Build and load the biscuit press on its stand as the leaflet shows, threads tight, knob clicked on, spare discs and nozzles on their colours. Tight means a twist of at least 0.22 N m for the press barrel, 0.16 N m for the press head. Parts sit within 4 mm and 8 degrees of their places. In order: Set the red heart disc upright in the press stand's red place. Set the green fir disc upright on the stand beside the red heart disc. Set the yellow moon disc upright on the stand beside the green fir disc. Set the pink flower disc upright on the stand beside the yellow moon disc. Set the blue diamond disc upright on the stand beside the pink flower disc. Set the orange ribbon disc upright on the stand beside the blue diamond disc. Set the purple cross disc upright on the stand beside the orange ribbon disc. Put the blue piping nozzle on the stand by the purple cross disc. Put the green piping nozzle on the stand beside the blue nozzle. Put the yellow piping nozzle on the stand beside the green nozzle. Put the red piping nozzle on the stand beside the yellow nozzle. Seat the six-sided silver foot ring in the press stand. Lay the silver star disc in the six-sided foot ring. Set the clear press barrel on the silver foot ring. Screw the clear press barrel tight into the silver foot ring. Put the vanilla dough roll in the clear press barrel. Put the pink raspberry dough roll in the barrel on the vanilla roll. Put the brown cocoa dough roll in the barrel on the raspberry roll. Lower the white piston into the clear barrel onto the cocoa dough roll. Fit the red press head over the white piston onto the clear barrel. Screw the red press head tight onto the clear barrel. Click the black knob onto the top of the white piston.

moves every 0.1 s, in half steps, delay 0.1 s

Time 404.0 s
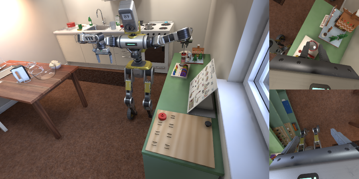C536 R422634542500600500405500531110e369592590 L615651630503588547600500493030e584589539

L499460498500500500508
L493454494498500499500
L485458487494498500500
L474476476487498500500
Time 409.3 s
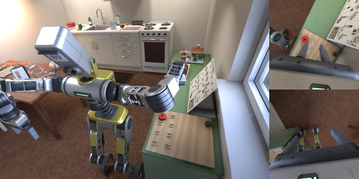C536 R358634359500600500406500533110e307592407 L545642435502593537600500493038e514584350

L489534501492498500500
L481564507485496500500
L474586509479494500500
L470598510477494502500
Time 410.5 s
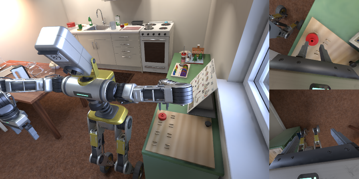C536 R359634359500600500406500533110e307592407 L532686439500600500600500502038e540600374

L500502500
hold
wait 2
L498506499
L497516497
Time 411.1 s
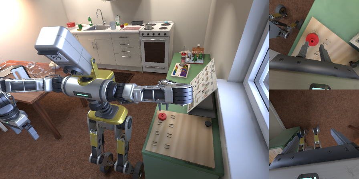C536 R358634359500600500406500533110e307592407 L532687439500600500600500502038e541601375

L493530494
L493538494
L495542496
L497540497
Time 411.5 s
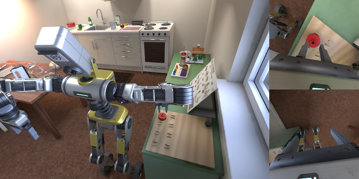C536 R358634359500600500406500533110e307592407 L531693439500600500600500502038e542603376

L497530497
L498518499
L500508500
L500504500
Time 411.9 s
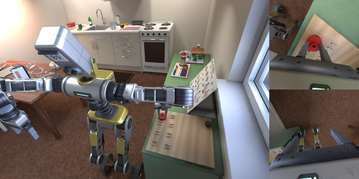C536 R359634359500600500406500533110e307592407 L530699438500600500600500502038e543607378

hold
hold
L500500500500500500462
hold
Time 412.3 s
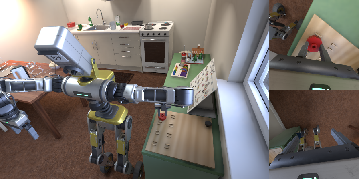C536 R358634359500600500406500533110e307592407 L530700438500600500600500502038e543607378

hold
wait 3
L500492500
L500480500
L504456499500502500500
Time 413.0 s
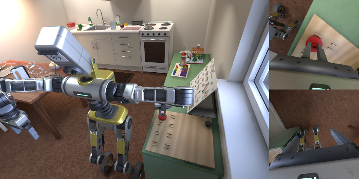C536 R359634359500600500406500533110e307592407 L530699438500600500600500502021e543607378

L509434496500508500500
L519416491500518500500
L529408487500526500500
L536406483499532502500
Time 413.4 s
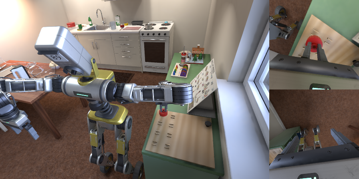C536 R358634359500600500406500533110e307592407 L533686437500600500600500495021e539599373

L539406482499536502500
L540404483500538500500
L543404481500538500500
L543406481500538500500
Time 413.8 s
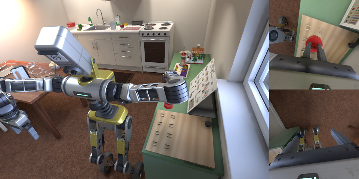C536 R359634359500600500406500533110e307592407 L541665434500600500595500470021e531589365

L541406481498538499500
L539408482498536499500
L538414484500534500500
L529436487500526500500
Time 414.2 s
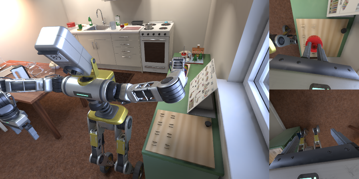C536 R359634358500600500406500533110e307592407 L549647430500600500585500447021e526584362

L519460491500516500500
L509482496500508500500
hold
L500500500
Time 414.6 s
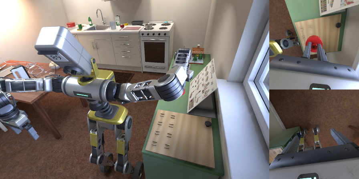C536 R359634359500600500406500533110e307592407 L554635427500600501575501433021e524582362

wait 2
B498500500
B493500500
B487500500
B482500500
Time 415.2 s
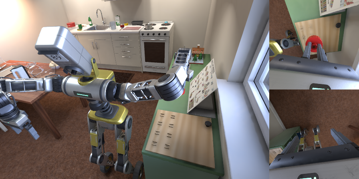C536 R359635359500600500406500533110e307592408 L554635428500600501574500433021e524581363

B477500500
B472500500
B467500500
B462500501
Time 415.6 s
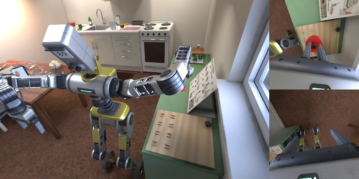C536 R362634368500600500406500533110e310592417 L557635437500600501574500433021e527581372

B458500501
B454500500
B450500500
B446500500
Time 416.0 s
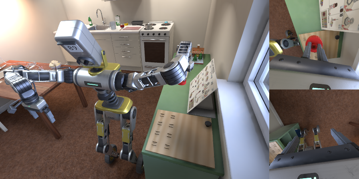C536 R367634383500600500405500533110e316592434 L562635452500600501575500433021e533581389

B442500500
B439500500
B436500501
B433500501
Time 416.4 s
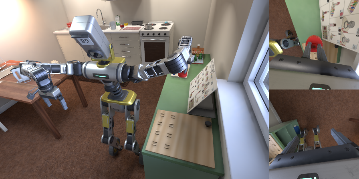C536 R375634405500600500405500533110e324592457 L570635475500600501575500433021e541581412

B431500501
B429500500
B428500500
B426500500
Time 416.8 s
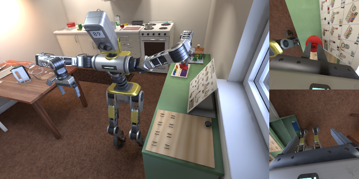C536 R385634433500600500405500532110e334592485 L580635503500600500575500434021e551581441

B426500501
B425500501
B425500501
B425500500
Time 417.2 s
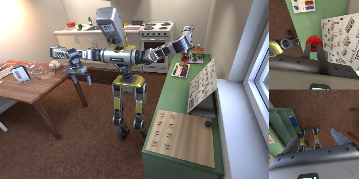C536 R396634467500600500405500532110e344592516 L591635537500600500575500434021e562581471

B426500500
B427500500
B428500501
B430500501
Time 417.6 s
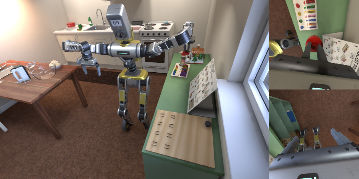C536 R407634498500600500405500532110e355592546 L602635568500600500575500434021e572581502

B432500500
B434500500
B437500500
B440500501
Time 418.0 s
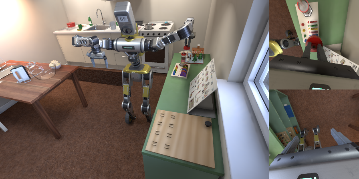C536 R416634526500600500405500532110e364592574 L611635596500600500575500434021e582581530

B444500501
B447500500
B451500500
B455500500
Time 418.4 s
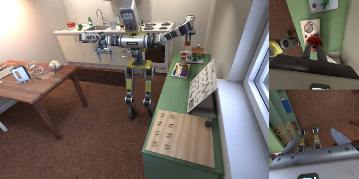C536 R424634549500600500405500532110e372592597 L619635620500600500575500434021e590581554

B460500500
B465500500
B469500501
B474500501
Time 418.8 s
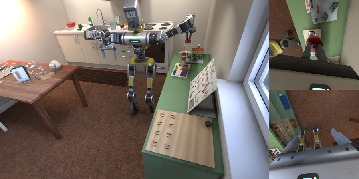C536 R430634566500600500405500532110e378592614 L625635637500600500575500434021e595581570

B479500500
B484500500
B489500500
hold
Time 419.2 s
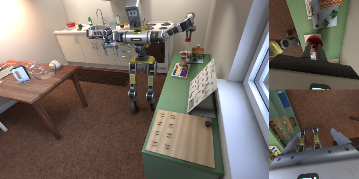C536 R433634574500600500405500532110e381592623 L628635645500600500575500434021e599581580

hold
hold
hold
hold
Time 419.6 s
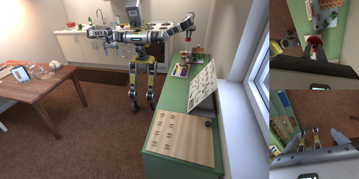C536 R433634576500600500405500532110e381592624 L628635647500600500575500434021e599581581

L495500488500502500500
L489500474500506500500
L481500457500512500500
L476500447498514499500
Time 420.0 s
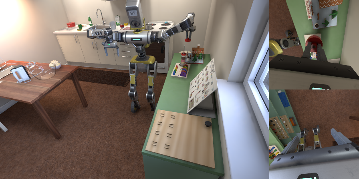C536 R434634576500600500405500532110e381592624 L628635645500600500574500433021e597581579

L475498451498514499500
L478498462499512502500
L487500480
L495500490500502500500
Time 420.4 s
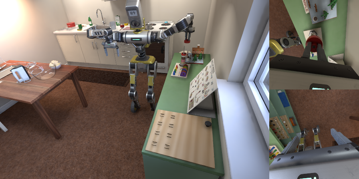C536 R433634576500600500405500532110e381592624 L622635634500600500567500425021e587580571

hold
hold
hold
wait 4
L495504496
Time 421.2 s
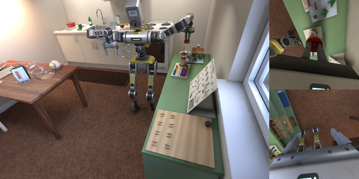C536 R433634576500600500405500532110e381592624 L621635633500600500566500425021e586580570

L488506490
L478510483
L473516480500502500500
L476520483
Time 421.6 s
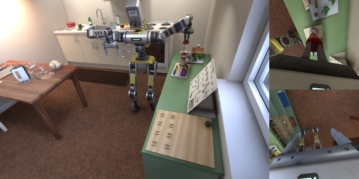C536 R433634576500600500405500532110e381592624 L619636631500600500566500425021e583580568

L485524487
L492524493
L496524499
L500520500
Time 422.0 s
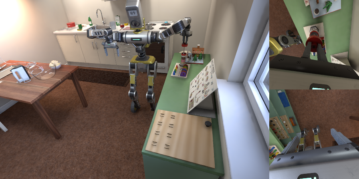C536 R433634576500600500405500532110e381592624 L615642628500600500565500424021e580581565

L502516501
L500512500
hold
L500502500
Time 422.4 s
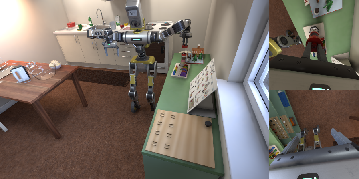C536 R433634576500600500405500532110e381592624 L615645628500600500565500424021e581582565

hold
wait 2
L500506500
L500514500
L502528501
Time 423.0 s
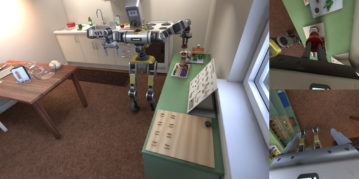C536 R433634576500600500405500532110e381592624 L615646628500600500565500424021e581582565

L502540501
L500548500
L500550500
L500542500e514512502
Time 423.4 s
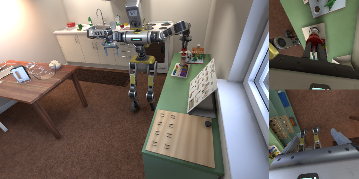C536 R433634576500600500405500532110e381592624 L615655628500600500565500424021e583583566

L499534502
L500522500
L500514500
L500508500
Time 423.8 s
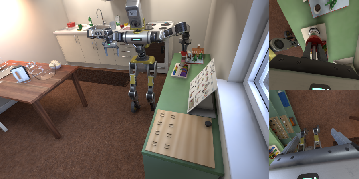C536 R433634576500600500405500532110e381592624 L615662628500600500565500424021e585584567

L500506500
L500502500498500499500
hold
hold
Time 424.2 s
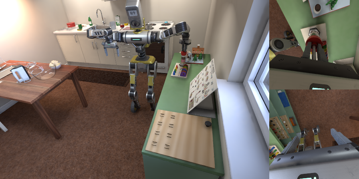C536 R433634576500600500405500532110e381592624 L615662629500600500565500424021e586584567

hold
L501504498500540500500
L501504498500582500500
L500504500498600499500
L500504500498602499500e498478514
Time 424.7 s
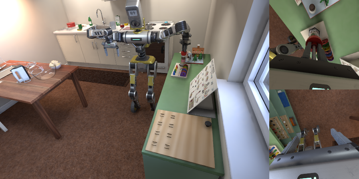C536 R433634576500600500405500532110e381592624 L615662629500600500541500409021e585582568

L500504500500602500500
L501504498500602500500
L500504500500602500500
L500504500500600500500e502492507
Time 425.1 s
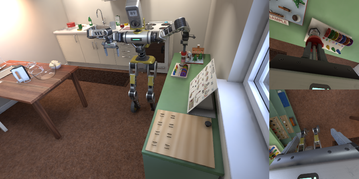C536 R433634576500600500405500532110e381592624 L615662628500600500468500405021e584577571

L500504500500600500500e504500501
L500504500500602500500e504502501
L499504502500602500500e501500502
L499504502500598500500
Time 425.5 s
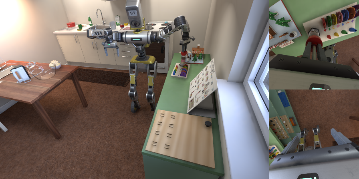C536 R433634576500600500405500532110e381592624 L615662628500600500418500443021e584575572

L500504500500582500500
L500504500500558500500
L502504501500532500500
hold
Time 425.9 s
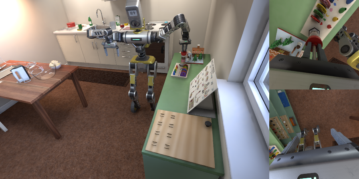C536 R433634576500600500405500532110e381592624 L615663628500600500400500508021e583572575

hold
L499504502500500500515
Le503506497
L502502501
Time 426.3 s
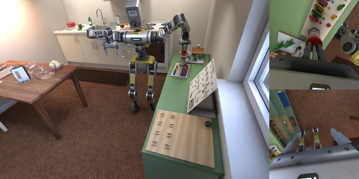C536 R433634576500600500405500532110e381592624 L615663628500600500401500513032e583571575

hold
L502502501500498500500
L500498500500486500500
L501496498500466500500
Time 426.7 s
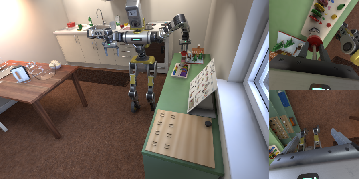C536 R433634576500600500405500532110e381592624 L615663629500600500401500512036e584572575

L500496500500436500500
L500498500500410500500
L500500500500398500500e509534478
L500500500500396500500
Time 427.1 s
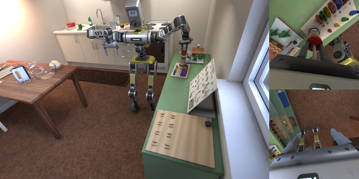C536 R433634576500600500405500532110e381592624 L615662629500600500405500469036e584575572

L500500500500394500500
L500500500499394502500
L500500500500394500500e506530487
L500500500500396500500
